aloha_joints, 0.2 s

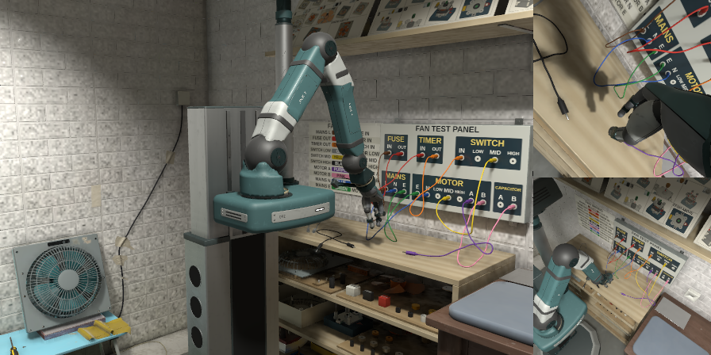R joints -87 27 135 -18 -15, 81 442 92, 16 -1 -99, -15 99 -3, 13, tips 15 27 124, 15 67 125, 6 43 74. Torso joints 660. Base. Camera 1033 -807 457, -76 63 -14, 64 77 -1
[-1.510, 0.473, 2.349, -0.308, -0.262, 0.13, 0.015, 0.027, 0.124, 0.015, 0.067, 0.125, 0.006, 0.043, 0.074, 0.660, 0.000, 0.000, 0.000]

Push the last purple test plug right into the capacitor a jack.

[-1.512, 0.473, 2.348, -0.308, -0.261, 0.14, 0.015, 0.027, 0.124, 0.015, 0.067, 0.125, 0.006, 0.044, 0.074, 0.660, 0.050, 0.000, 0.014]
